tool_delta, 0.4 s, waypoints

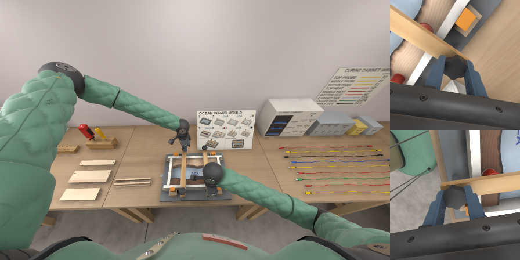R 74 727 248, 0 100 0, -10 0 100, 32. L -74 727 525, 0 100 0, -41 0 91, 32. Base. Head 0 46. Camera 839, 0 72 69, 100 0 0

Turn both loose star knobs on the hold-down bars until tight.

R499500500500500500511 L501501500500500501511 B500500500 E500499
